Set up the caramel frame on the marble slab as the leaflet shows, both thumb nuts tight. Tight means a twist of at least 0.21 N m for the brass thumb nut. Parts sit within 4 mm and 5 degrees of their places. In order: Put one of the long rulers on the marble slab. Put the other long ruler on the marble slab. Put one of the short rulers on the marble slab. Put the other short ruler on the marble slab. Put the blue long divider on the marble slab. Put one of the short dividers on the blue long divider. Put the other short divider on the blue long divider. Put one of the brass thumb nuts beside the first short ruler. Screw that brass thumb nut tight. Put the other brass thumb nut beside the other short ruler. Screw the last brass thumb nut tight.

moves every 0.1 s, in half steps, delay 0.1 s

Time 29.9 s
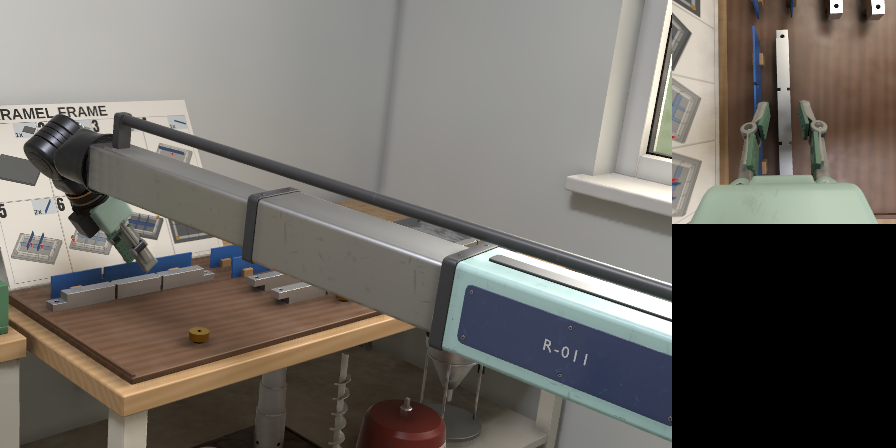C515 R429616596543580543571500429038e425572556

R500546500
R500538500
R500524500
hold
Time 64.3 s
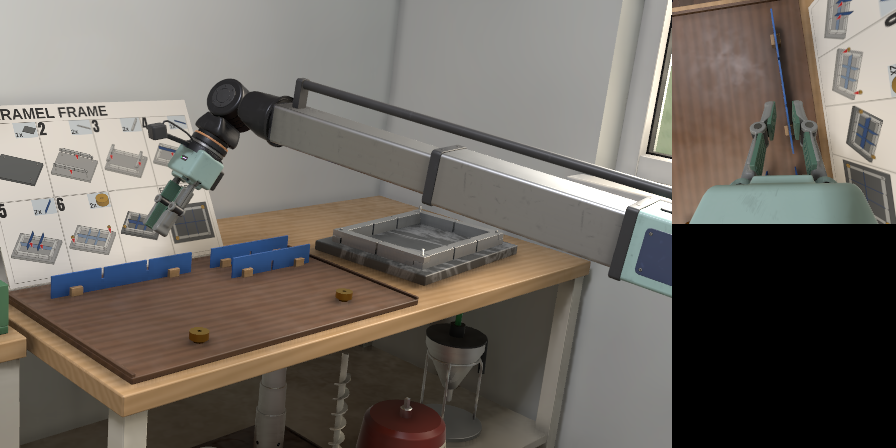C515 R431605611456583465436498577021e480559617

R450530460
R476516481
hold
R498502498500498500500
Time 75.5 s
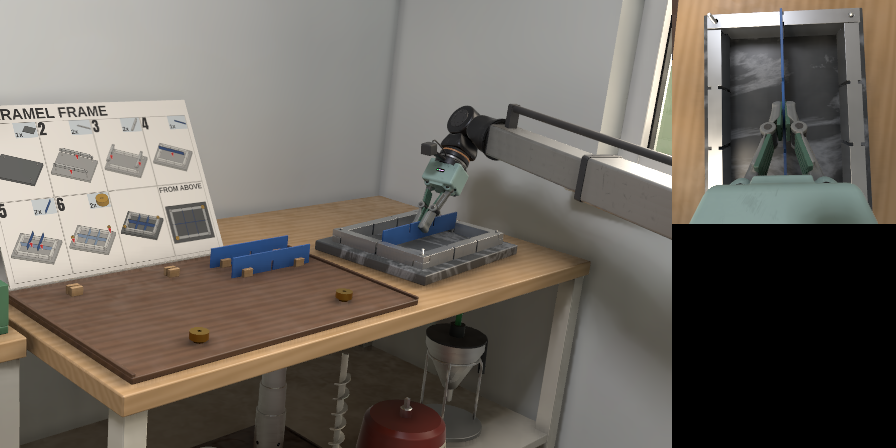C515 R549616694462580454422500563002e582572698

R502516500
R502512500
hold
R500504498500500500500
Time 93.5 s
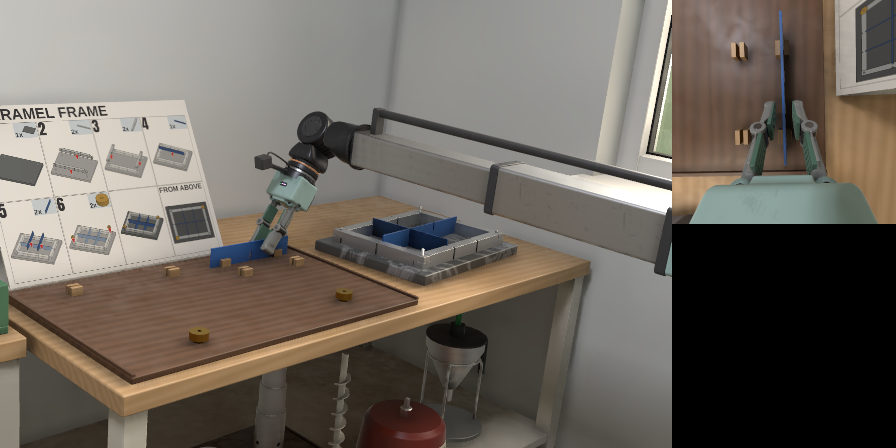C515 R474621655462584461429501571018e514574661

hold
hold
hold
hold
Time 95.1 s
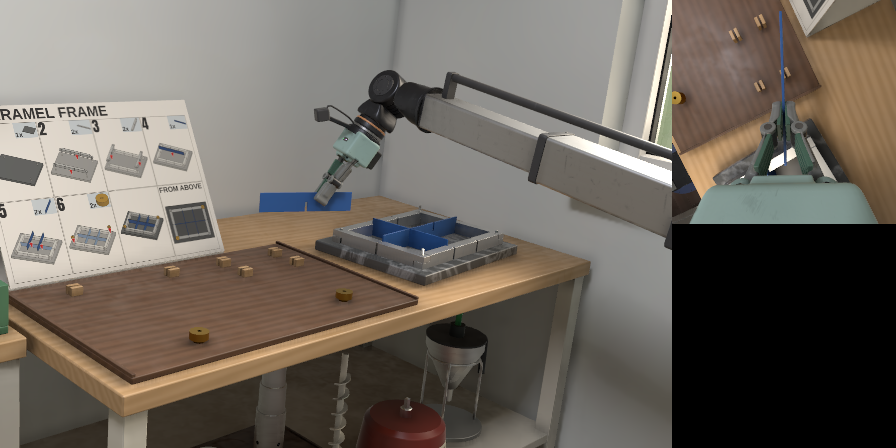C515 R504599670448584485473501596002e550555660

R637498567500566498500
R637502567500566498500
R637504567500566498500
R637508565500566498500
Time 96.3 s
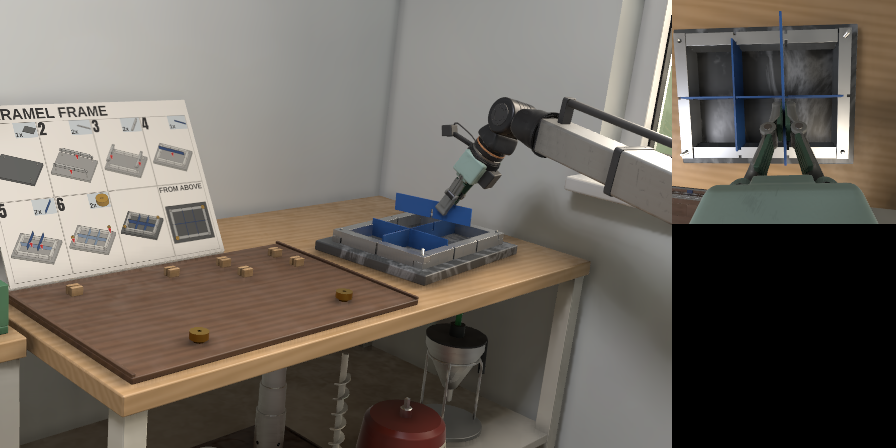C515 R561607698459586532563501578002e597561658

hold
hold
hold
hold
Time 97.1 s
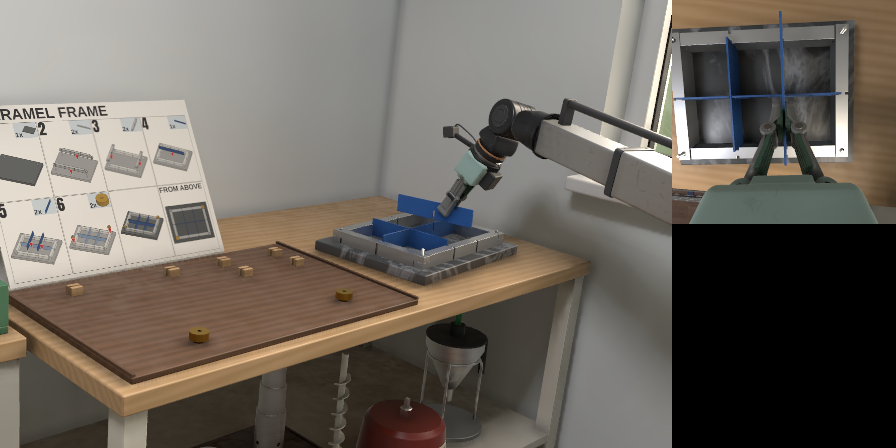C515 R561608698460586532563500578002e597562658

R500512498
R500510498
R500508498
R500508496
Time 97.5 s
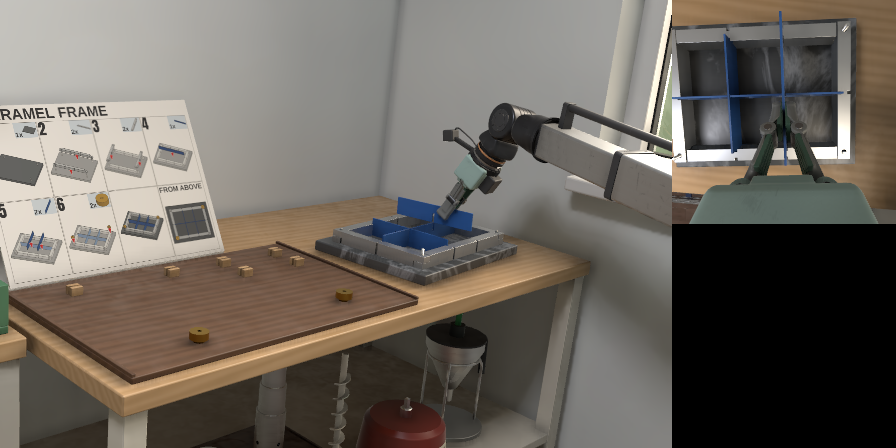C515 R561609698460585533563500578002e597563657

R500508496
R500510498
R500510500
R500508500498500500500
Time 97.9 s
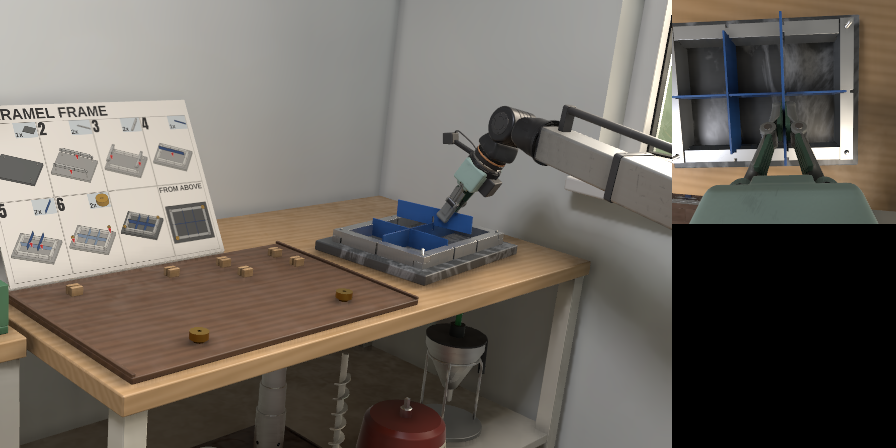C515 R561611697460585533563500578002e597564657

R500506502
R502502502
R505502505
R505502507
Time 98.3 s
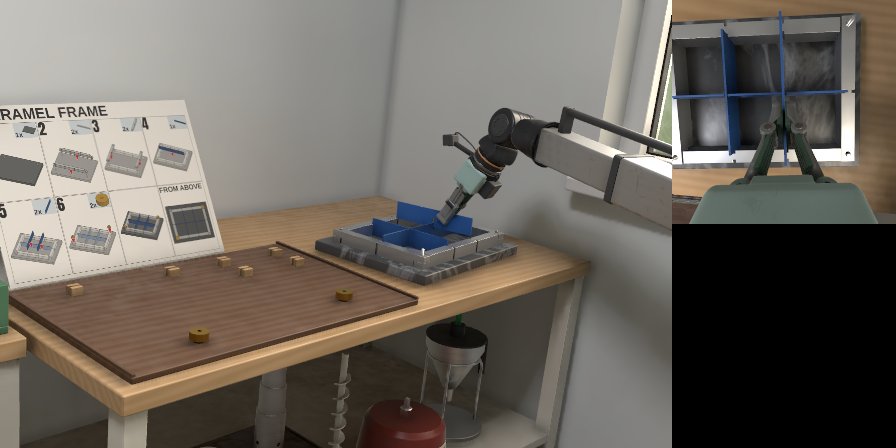C515 R562611697459585532563500578002e597565657

R505502507
R501500506
R502500504
R500502502
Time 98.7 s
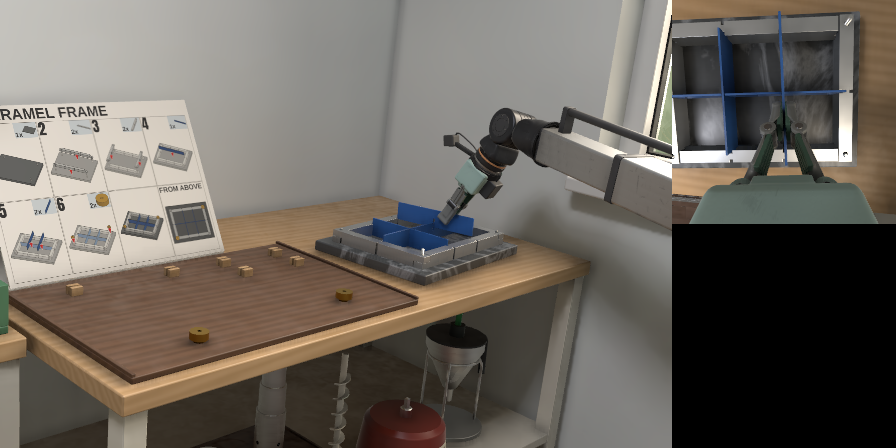C515 R562612698460586532563501578002e597565658

R494504499
R490504497500502500500
R490504497502502500500
R494504497504502502500
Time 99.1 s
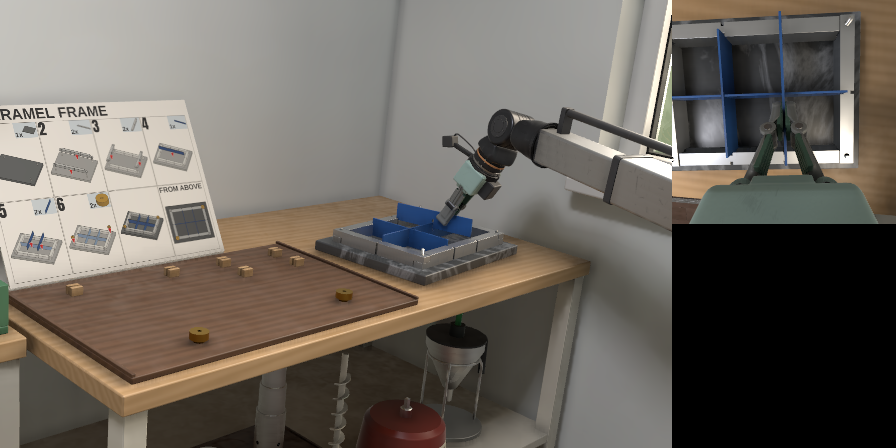C515 R561612698460586532563501577002e597565658

R498506500504500502500
R500504502502496502500
R502504504502494500500
R503504506502494500500
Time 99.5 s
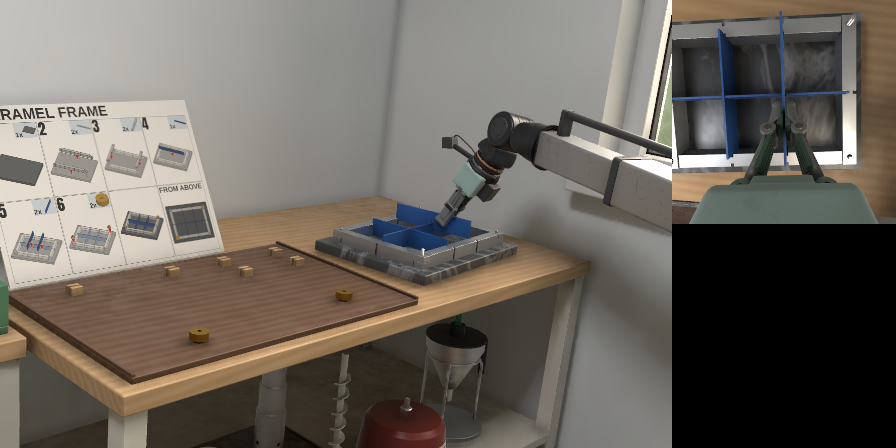C515 R561613698459585533563500578002e597566657

R503502506502496502500
hold
R502502502502500502500
R498506500502504502500
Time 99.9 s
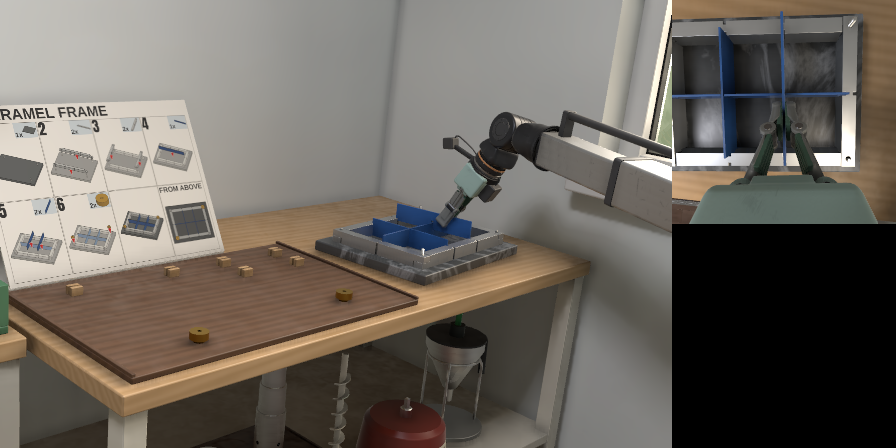C515 R561613698458585532562501579002e598567658

R498506498
R500506498502502502500
R502504496
R505502495
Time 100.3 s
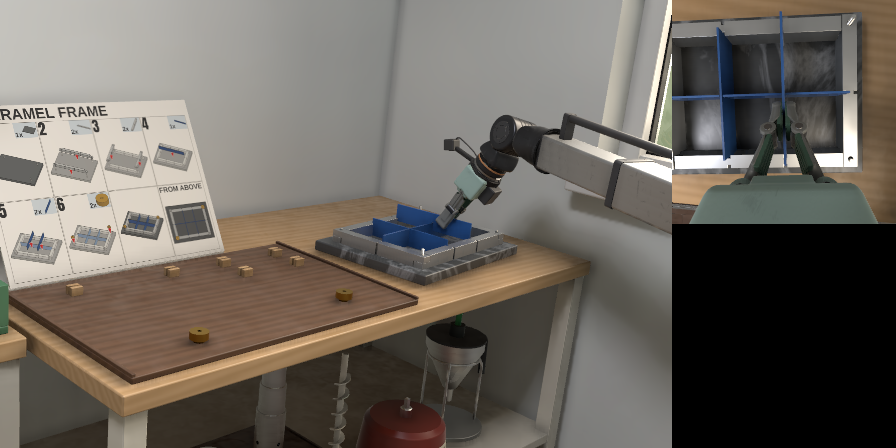C515 R562614698457584534563500578002e598568657

R507502495
hold
R504504498
R502504498
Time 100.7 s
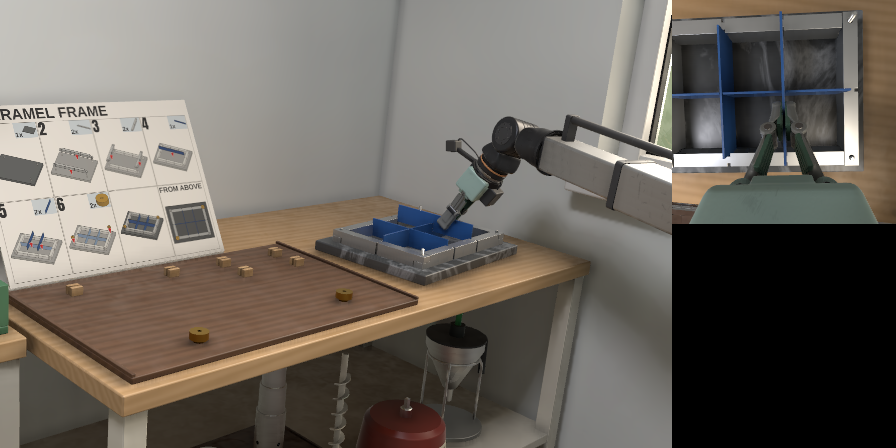C515 R562614697457583534563501578002e599568656

R500506500
R498508502
R496510503
R496512503
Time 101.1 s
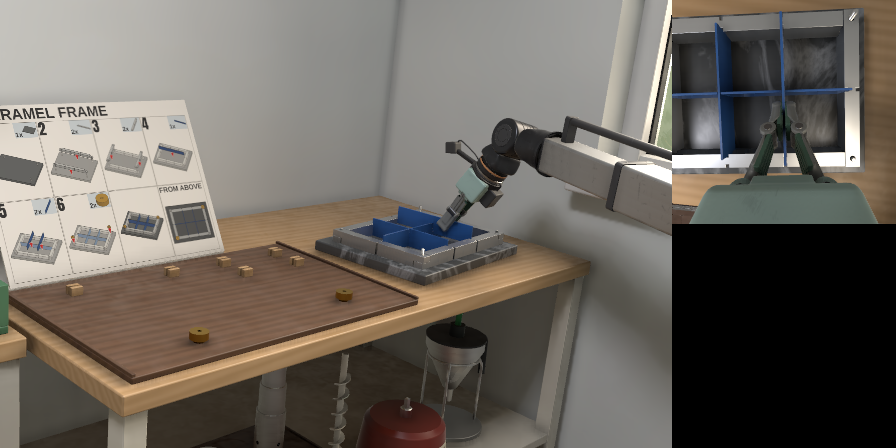C515 R562615698457584534563501578002e599569656

R498514502
R500514500
R500514500
R500510500
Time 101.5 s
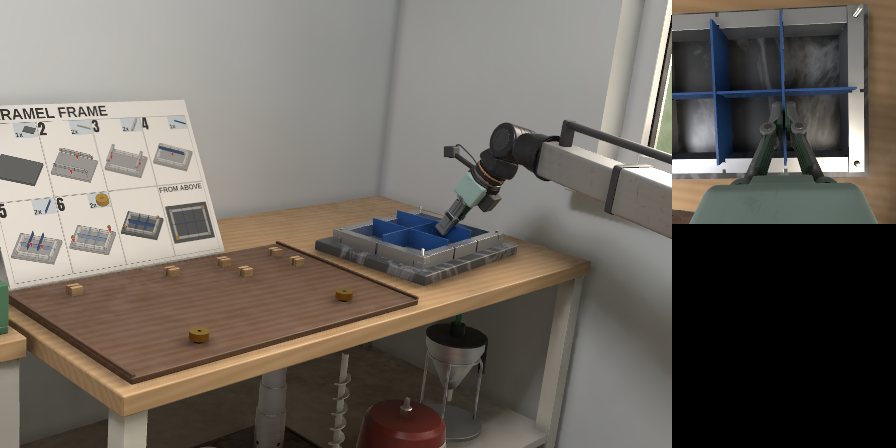C515 R562618698457584534563500578002e598571657

R500506500
hold
hold
hold
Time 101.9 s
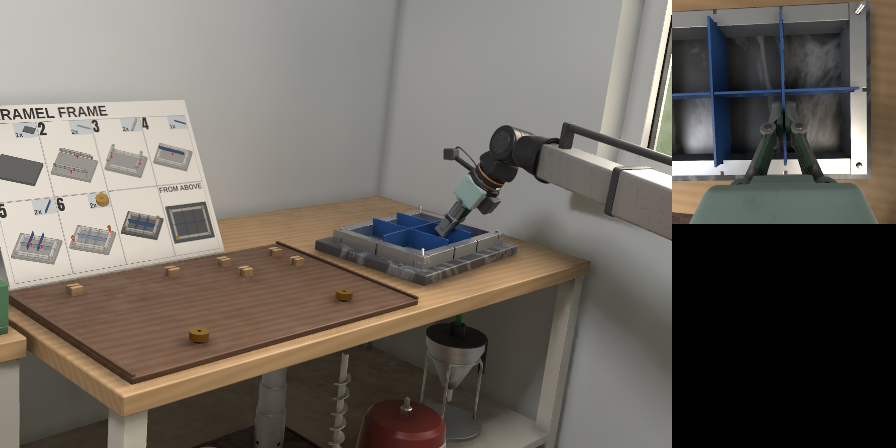C515 R562618698457584534563500578002e598572657

R500502500500500500511
hold
hold
hold
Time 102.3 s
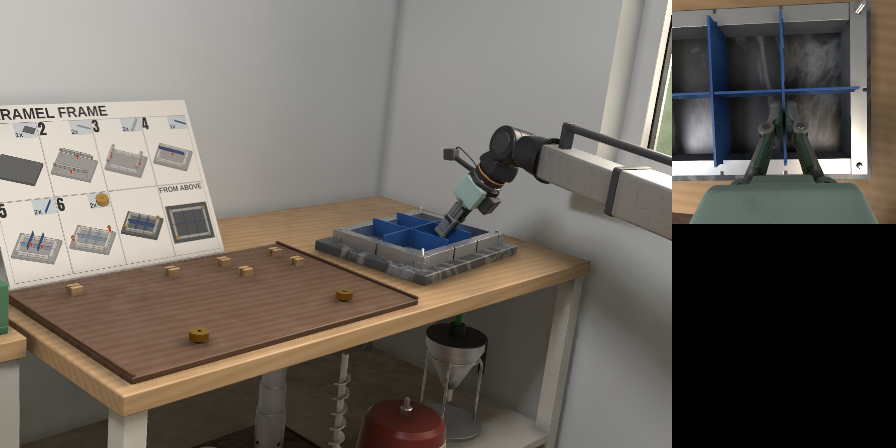C515 R562619698457584534563500578017e598572656

hold
hold
R498462498
R493428491502496498529
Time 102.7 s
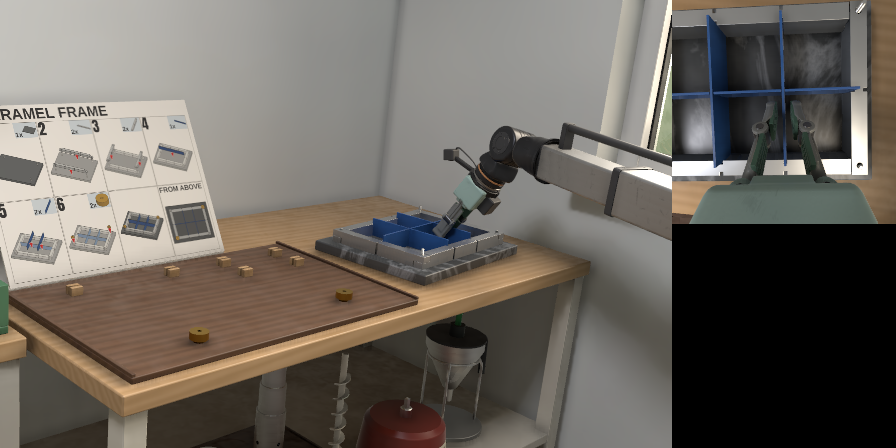C515 R562618698457584534563500578017e598572656

R474412463511480493500
R450428430522460486500
R426452398533442480500
R412470381539432476500
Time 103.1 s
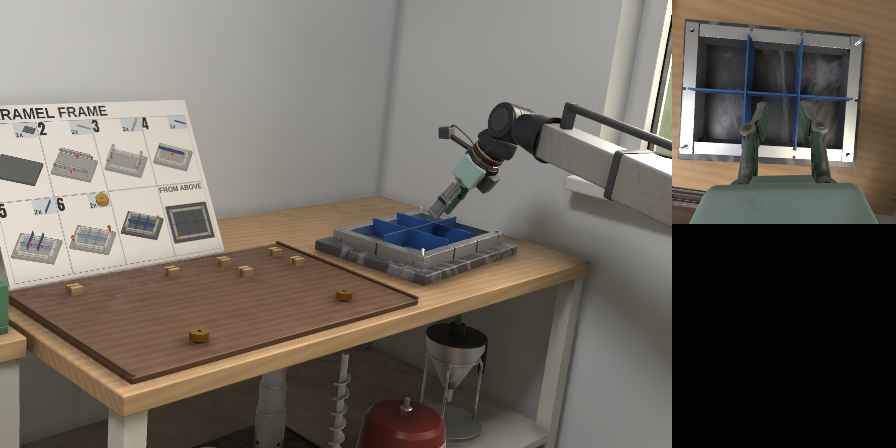C515 R555605689456583535548489587046e593561648

R407480372541426475500
R405486368544424473500
R403488368544424473500
R403488368544426473500
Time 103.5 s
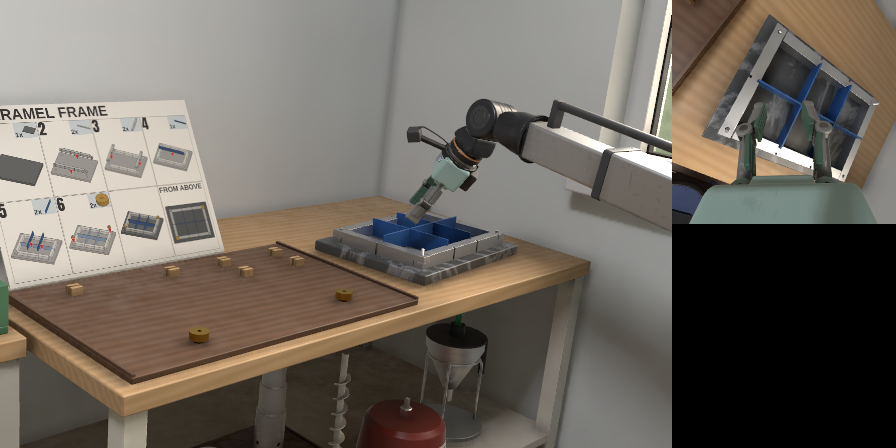C515 R541602670454581536510465593046e585559633

R403488368544426471500
R405490368542426469500
R405492368540426467500
R405494368539426464500
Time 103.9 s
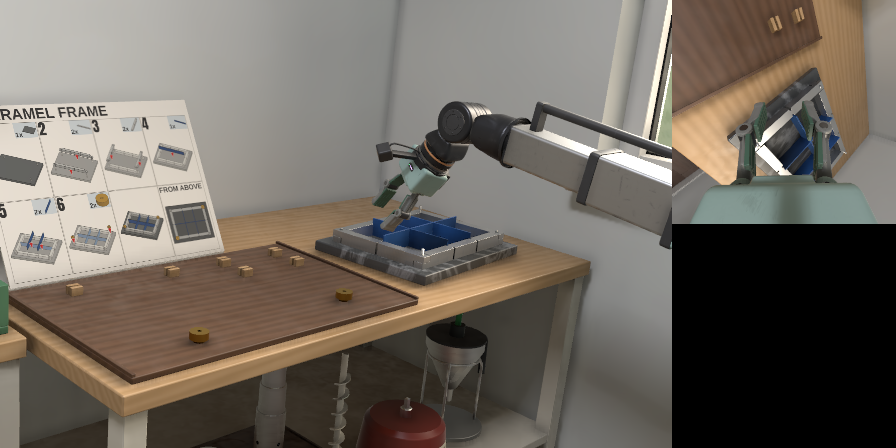C515 R526600648452580536465445576046e572558613

R405496366535424462500
R405498366533424460500
R405500366529424459500
R405504366525422457500
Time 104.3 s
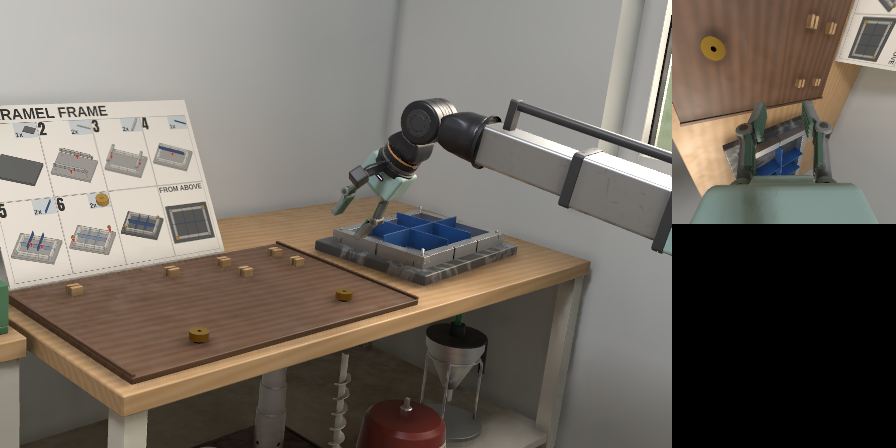C515 R508600623456584532423447535046e553556591

R405506366521420456500
R405508368520418454500
R405510366513418455500
R405512366509416455500
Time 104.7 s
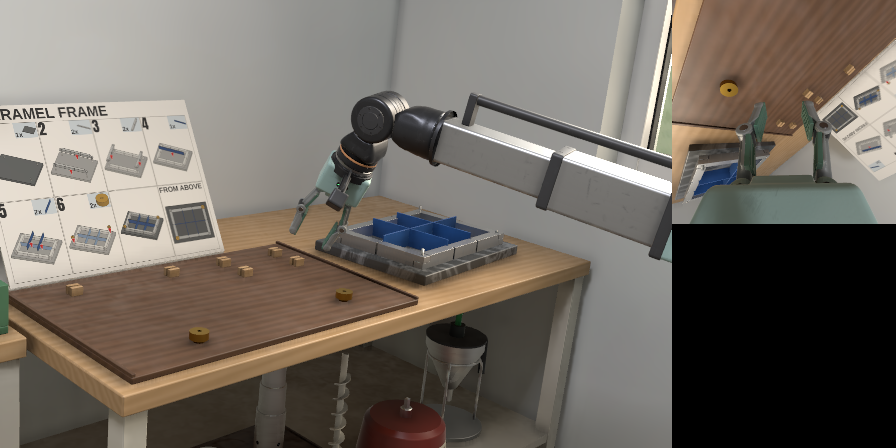C515 R494601603464590526407465495046e539554579

R407512366505414454500
R407514366502412454500
R407514366497412457500
R407516366493412459500
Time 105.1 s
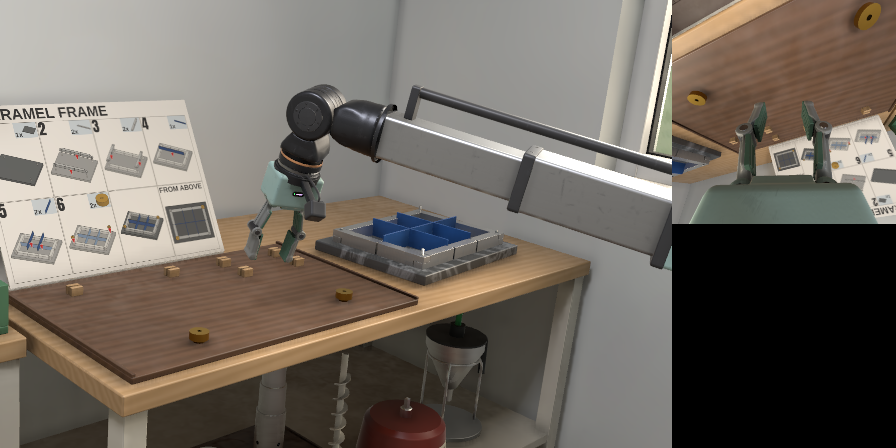C515 R477603578481597514418492443046e511552562

R409520366488412462500
R413526373486416466500
R433546403487434476500
R455560436492456485500
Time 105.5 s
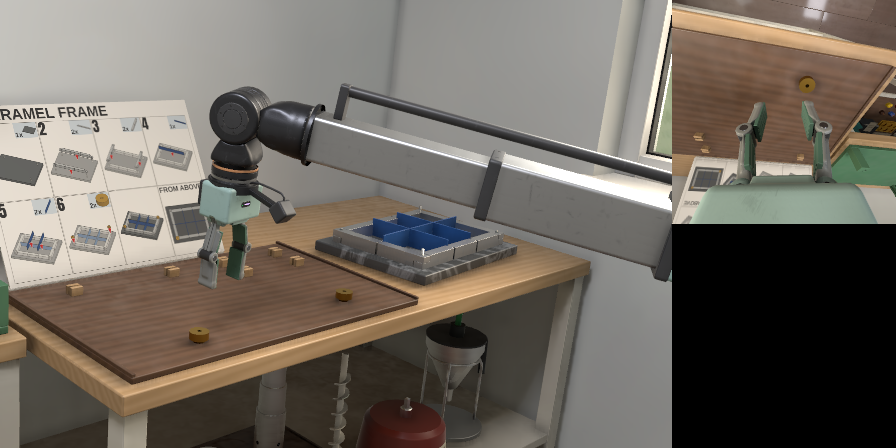C515 R463607557497600502453501412046e488554550

R480552469495478493500
R492530487
hold
hold
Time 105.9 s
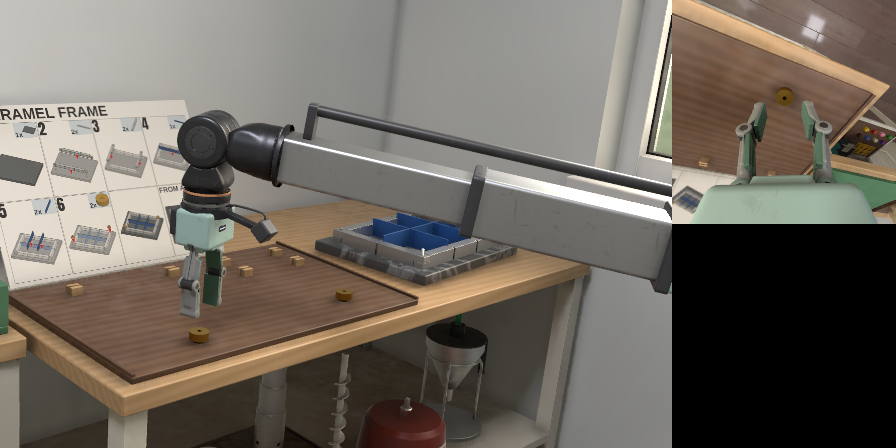C515 R460614553500600500461500408046e484560548

hold
hold
hold
hold
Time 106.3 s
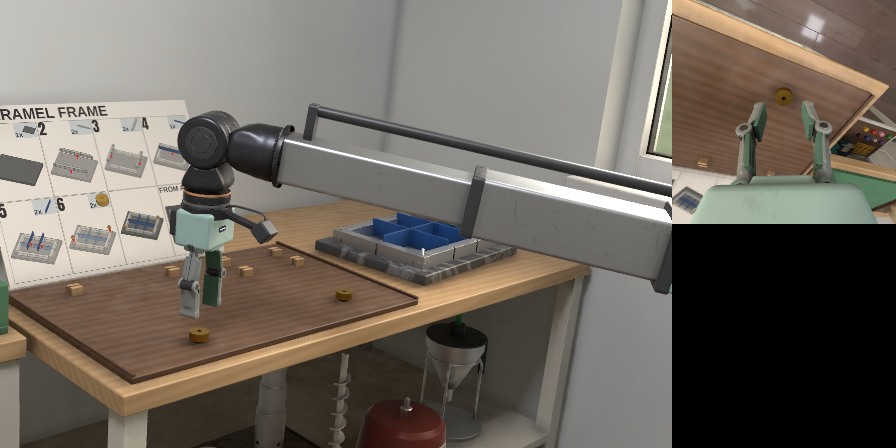C515 R460614553500600500461500408046e484560548

hold
R500516500
R500532500
R500544500
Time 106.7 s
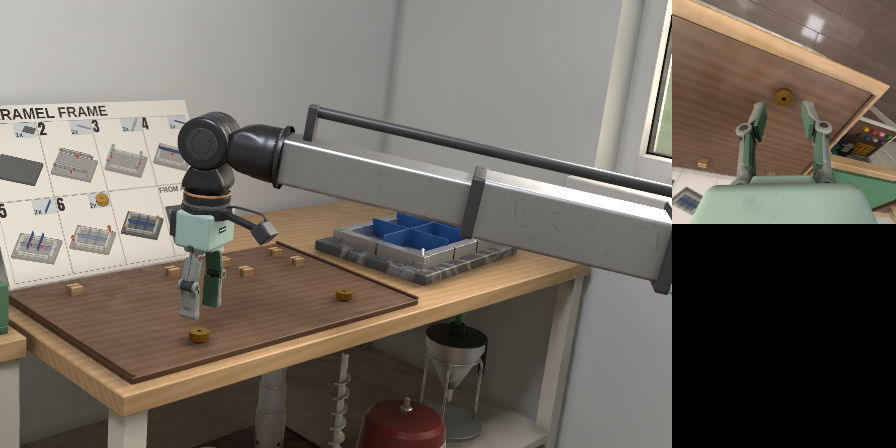C515 R460616553500600500461500408046e484561548

R500544500
R502538500
R500532500
R500522500
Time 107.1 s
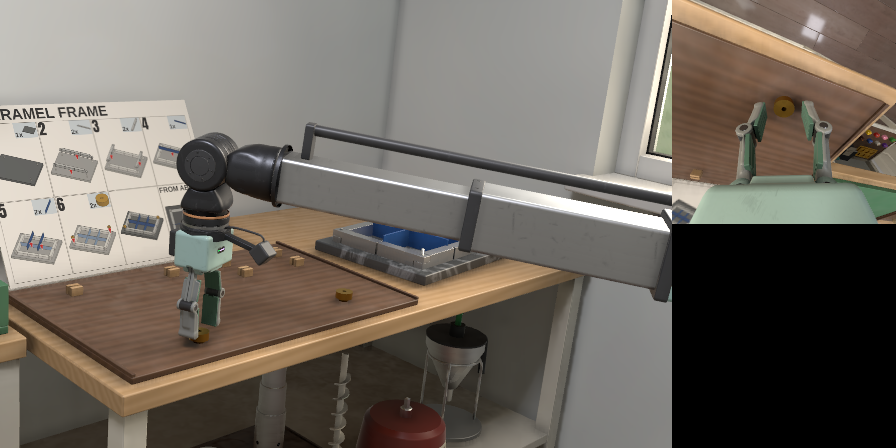C515 R460622553500600500461500408046e484566548

hold
hold
R500500500500500500460
R500500500500500500460
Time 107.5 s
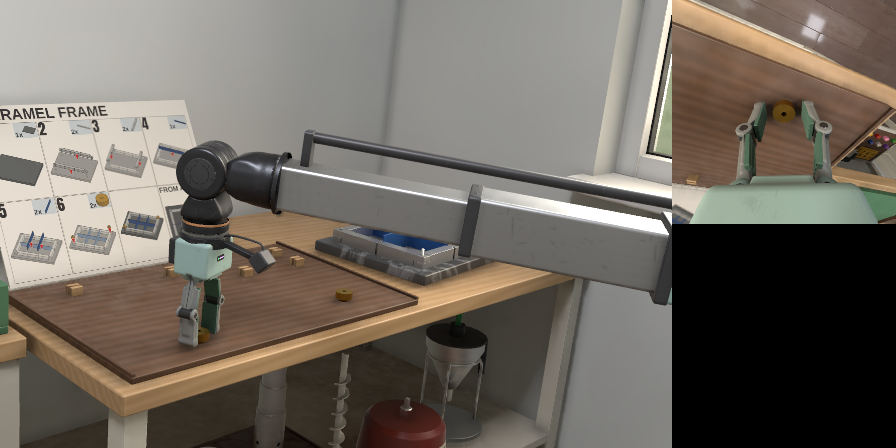C515 R460624553500600500461500408046e484569548

R500500500500500500460
R500500500500500500460
R500500500500500500473
hold
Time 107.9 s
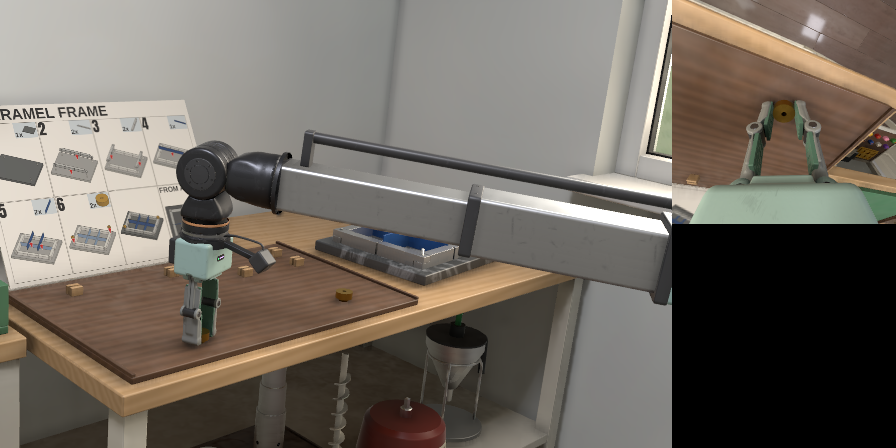C515 R460624553500600500461500408027e484569548

hold
hold
R500464500
R502428502500498500500
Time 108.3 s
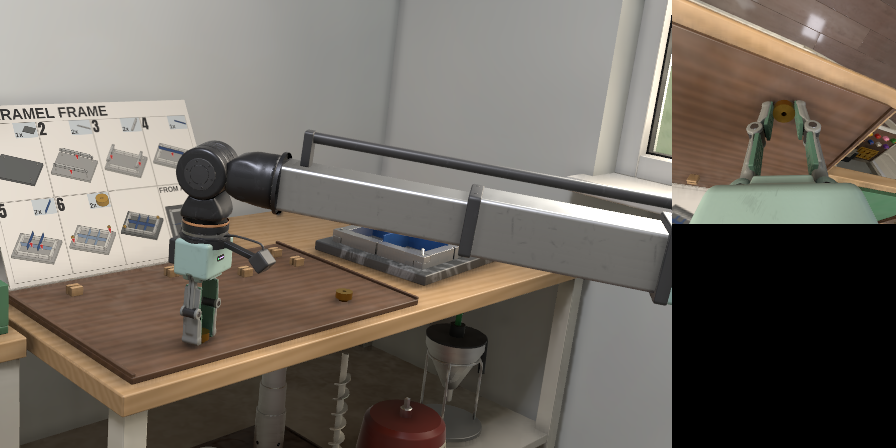C515 R460624553500600500461500408027e484569548

R511400511502492504500
R523400527507482511500
R547420558514462520500
R570440587525442529500
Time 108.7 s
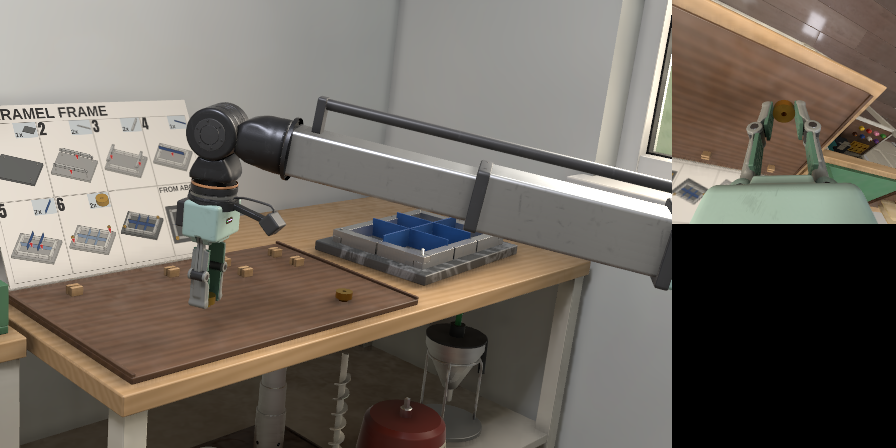C515 R462609555497600502467501406027e487557549

R588462607532428534500
R595474614540422537500
R599480617544422534500
R599484619549424528500
